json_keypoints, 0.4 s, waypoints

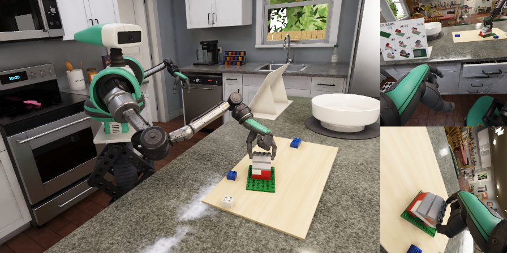R 535 -457 1008, -19 -43 -88, 92 -40 0, 36, tips 12 15 124, 12 87 124, 7 45 62, -10 43 56, -22 42 51. L 330 323 1082, -18 -46 -87, -92 39 -2, 51, tips 15 -2 124, 15 -92 125, 6 -43 74, -10 -40 66, -21 -39 60. Base. Camera 212 -1261 1468, 9 93 -36, 99 -12 -7
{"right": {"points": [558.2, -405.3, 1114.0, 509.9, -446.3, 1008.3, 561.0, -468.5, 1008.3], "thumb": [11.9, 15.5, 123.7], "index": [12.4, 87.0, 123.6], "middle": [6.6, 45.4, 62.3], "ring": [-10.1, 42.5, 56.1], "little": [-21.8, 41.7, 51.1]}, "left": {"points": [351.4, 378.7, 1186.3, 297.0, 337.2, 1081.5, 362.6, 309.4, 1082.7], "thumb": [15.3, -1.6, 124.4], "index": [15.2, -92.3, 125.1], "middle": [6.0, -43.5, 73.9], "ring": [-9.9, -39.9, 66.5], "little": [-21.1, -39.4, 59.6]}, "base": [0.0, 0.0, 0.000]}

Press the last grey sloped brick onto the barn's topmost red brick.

{"right": {"points": [559.2, -408.0, 1115.0, 517.2, -451.7, 1009.5, 554.5, -467.8, 1009.1], "thumb": [18.3, 57.7, 109.9], "index": [20.6, 37.3, 110.5], "middle": [6.6, 45.4, 62.2], "ring": [-10.3, 42.8, 56.0], "little": [-21.3, 41.4, 51.4]}, "left": {"points": [352.7, 377.5, 1186.6, 298.4, 336.0, 1081.8, 363.7, 308.3, 1082.9], "thumb": [15.2, -1.9, 124.4], "index": [14.9, -91.4, 124.7], "middle": [6.0, -43.9, 73.1], "ring": [-9.9, -40.5, 67.1], "little": [-20.9, -39.5, 59.6]}, "base": [0.0, 0.1, 0.000]}
